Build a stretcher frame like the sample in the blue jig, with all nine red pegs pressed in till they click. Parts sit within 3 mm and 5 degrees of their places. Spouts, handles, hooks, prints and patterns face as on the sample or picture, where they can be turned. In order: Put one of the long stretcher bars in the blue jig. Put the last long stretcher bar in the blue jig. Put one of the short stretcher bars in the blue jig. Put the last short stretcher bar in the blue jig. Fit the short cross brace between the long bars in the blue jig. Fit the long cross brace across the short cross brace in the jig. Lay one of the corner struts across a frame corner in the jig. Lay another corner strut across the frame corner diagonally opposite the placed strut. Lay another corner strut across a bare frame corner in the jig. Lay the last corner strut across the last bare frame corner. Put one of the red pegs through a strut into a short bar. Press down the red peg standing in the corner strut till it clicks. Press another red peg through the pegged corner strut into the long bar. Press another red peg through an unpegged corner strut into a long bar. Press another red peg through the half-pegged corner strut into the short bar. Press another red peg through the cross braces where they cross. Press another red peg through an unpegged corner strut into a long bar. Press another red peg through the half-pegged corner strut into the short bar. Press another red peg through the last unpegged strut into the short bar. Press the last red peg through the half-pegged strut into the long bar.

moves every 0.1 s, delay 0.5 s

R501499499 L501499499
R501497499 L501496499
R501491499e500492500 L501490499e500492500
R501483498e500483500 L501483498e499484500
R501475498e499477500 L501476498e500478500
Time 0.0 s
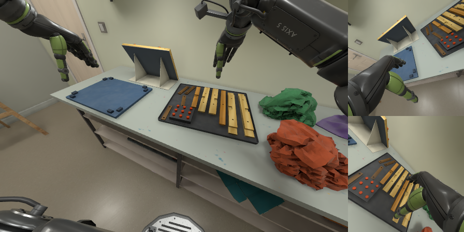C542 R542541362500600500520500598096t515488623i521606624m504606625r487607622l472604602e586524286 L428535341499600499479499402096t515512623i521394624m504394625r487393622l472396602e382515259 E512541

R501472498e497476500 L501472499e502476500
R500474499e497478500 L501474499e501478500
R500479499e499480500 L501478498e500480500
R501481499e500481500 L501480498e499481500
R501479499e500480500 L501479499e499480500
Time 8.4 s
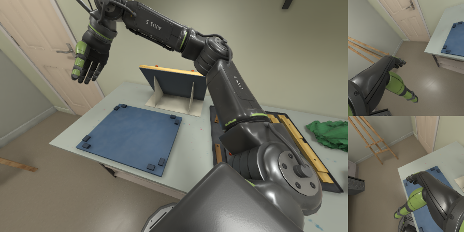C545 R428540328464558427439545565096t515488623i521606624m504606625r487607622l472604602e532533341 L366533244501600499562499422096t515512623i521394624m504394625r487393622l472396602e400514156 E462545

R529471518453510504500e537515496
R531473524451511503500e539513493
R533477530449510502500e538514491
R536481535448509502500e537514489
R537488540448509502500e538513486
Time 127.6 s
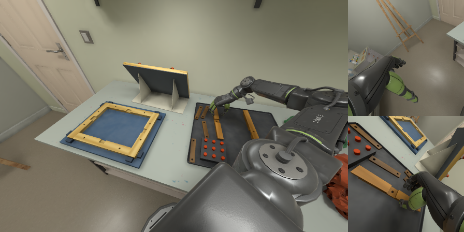C545 R567623376500600500401500511037t515521624i521573625m504573626r488574622l473575609e608554307 L370533212500600499596499471096t515512623i521394624m504394625r487393622l472396602e407523141 E462545

R499504500
R500509500
R500515500
R500518500
R500515500
R500509500t500505500i500495500m500494500r500495500l500496500
R499504500
Ri500494500m500494500r500495500l500496500
Rt500504501i500494500m500494500r500495500l500495500
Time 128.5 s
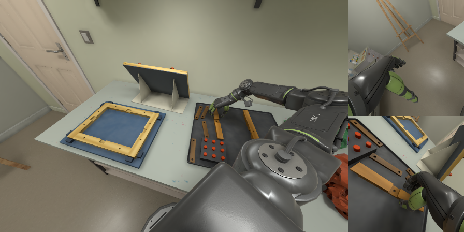C545 R567628376500600500401500511037t515521624i521573625m504573626r488574622l473575609e607554308 L370533212500600499596499471096t515512623i521394624m504394625r487393622l472396602e407523141 E462545

Rt500499500i500494500m500499500r500495500l500495500
Rt501508498i500496499m500498499r500494500l500493500
Rt502517495i500494498m500497498
Rt503526492i499491496m500494497r500497499
Rt502523493r500497499
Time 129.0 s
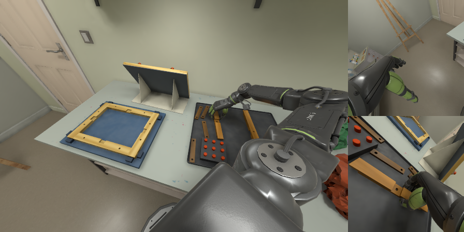C545 R567632376500600500401500511028t515525624i521568626m504567626r488568622l473571609e606554310 L370533212500600499596499471096t515512623i521394624m504394625r487393622l472396602e407523141 E462545

Rt501523493i499487496m501493498r500496499l500498500
Rt500522493r500497499
Rt499522493
R499493500r501497499
R498486500
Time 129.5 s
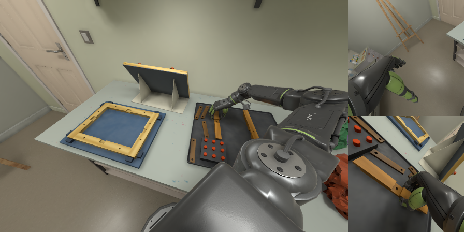C545 R567632376500600500401500511025t516527624i521567625m504566625r487564622l473563609e606554310 L370533212500600499596499471096t515512623i521394624m504394625r487393622l472396602e407523141 E462545

R494476499
R487469497501500501500
R471468494
R456473491500501501500
R447482489
R444491488500502500500t498522493
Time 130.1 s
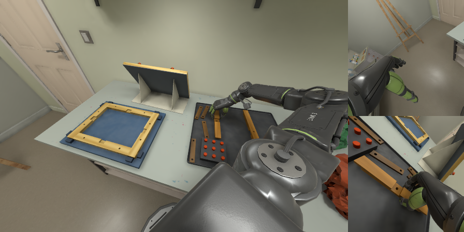C545 R567630376500600500401500511024t516526624i520566625m504565625r488564622l473562609e606554309 L370533212500600499596499471096t515512623i521394624m504394625r487393622l472396602e407523141 E462545

R443497489501502501500
R443499489
R443499488501501501500
R443499489
R443499490500502501500
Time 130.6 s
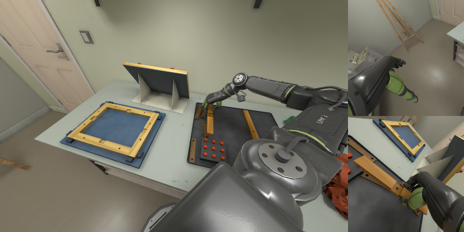C545 R550616372499600501401499512024t516526624i520566625m504565625r488564622l473562609e608553307 L370533212500600499596499471096t515512623i521394624m504394625r487393622l472396602e407523141 E462545

R443500491500502501500
R443499493e471504528
R443499495501501501500e467502529
R443499497501502502500e462502528
R443499498e458502527
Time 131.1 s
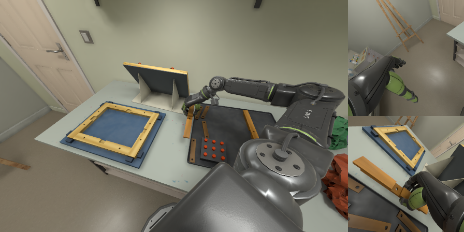C545 R520615366499600503401498514024t515526624i520566625m504565625r488564622l473562609e601554316 L370533212500600499596499471096t515512623i521394624m504394625r487393622l472396602e407523141 E462545

R443498500501502501500
R443499501
R444500502501501501500
R444500503501501501500
R444499504501502501500
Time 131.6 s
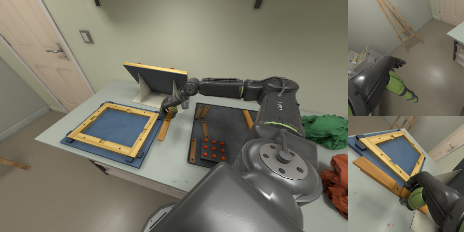C545 R490615362497600503401497517024t515526624i520566625m504565625r488564622l473562609e584556331 L370533212501600499596499471096t515512623i521394624m504394625r487393622l472396602e408523141 E462545

R444498504
R445499504501502501500e447501503
R447500503e448501499
R453502503501501502500e453503496
R461504503
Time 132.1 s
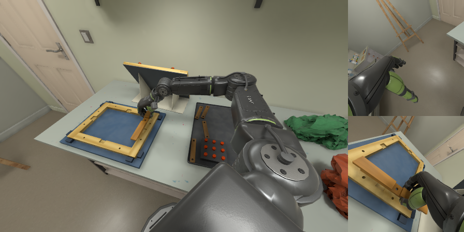C545 R459615363496600504402496519024t515526624i520566625m504565625r488564622l473562609e558558342 L370532212501600499596499471096t515512623i521394624m504394625r487393622l472396602e408523141 E462545

R472504503501501501500t498522493i501488497
R481504502501501501500
R489504502
R495505501501500501500
R499505500501500501500
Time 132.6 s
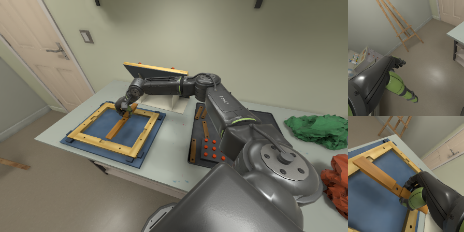C545 R430616364496600505402495521024t515526624i520566625m504565625r488564622l473562609e530559343 L370533212501600499596499471096t515512623i521394624m504394625r487393622l472396602e408523140 E462545

R501504500501500501500
hold
hold
hold
hold
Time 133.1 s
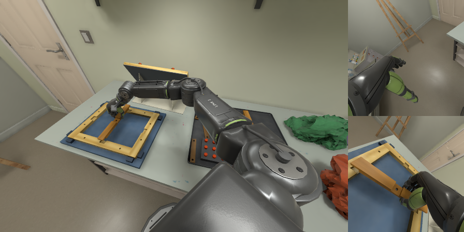C545 R420619365494600506403493522024t515526624i522566626m505566626r488565622l473562609e519562341 L370533212501600499596499471096t515512623i521394624m504394625r487393622l472396602e408523140 E462545

R502499500
R503499500
hold
R503498500
hold
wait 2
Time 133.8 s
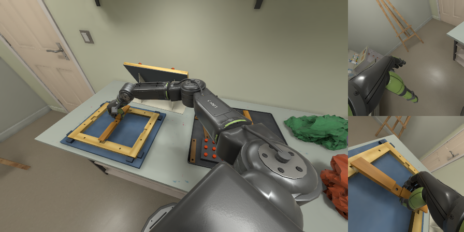C545 R420621365494600507403492522024t514526624i522566626m505566626r488565622l473562609e520563341 L370533212501600499596499471096t515512623i521394624m504394625r487393622l472396602e408523140 E462545

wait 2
R500500499501501500500
R499502499503502501500
R498503499505501501500
R500503499504500500500
R501503497503500500500t500522493m499493498r500495498
R502502496501499500500
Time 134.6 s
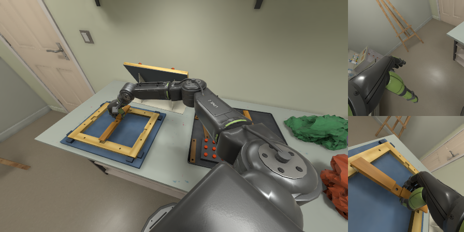C545 R420621365494600507403492522024t514526624i522566626m505566626r488565622l473562609e520563341 L370533212501600499596499471096t515512623i521394624m504394625r487393622l472396602e408523140 E462545

R502502496
R501503498498499501500
R501505500497499501500
R501505501496499501500
R501504501496500501500
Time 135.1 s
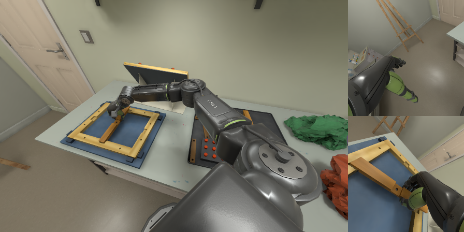C545 R419623365493599514403490523024t515526624i522566626m504566626r488565622l473562609e520563341 L370533212501600499596499471096t515512623i521394624m504394625r487393622l472396602e408523140 E462545

R501504500496500501500
R501504501496500501500
R502503500497501501500
R504502500
R503503500498501497500
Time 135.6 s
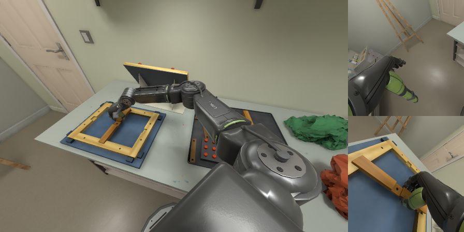C545 R419625364492599510403490522024t515526624i522566626m503566626r487565622l473562609e520565340 L370533212501600499596499471096t515512623i521394624m504394625r487393622l472396602e408523140 E462545

R501504501497501492500
R499503501497500493500
R500501501499500497500
R501501500
hold
